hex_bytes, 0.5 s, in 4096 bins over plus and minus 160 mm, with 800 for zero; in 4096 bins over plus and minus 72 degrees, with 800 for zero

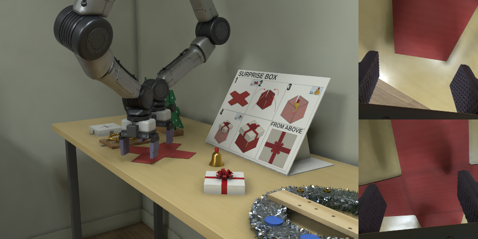R -84 330 1287, 0 100 0, 93 0 -38, 90. L -127 331 1128, 0 100 0, 93 0 -38, 90. Base. Camera 368, 0 20 98, 100 1 0

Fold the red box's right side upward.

8008008008008008000AE81682E9548008008000AE800800800
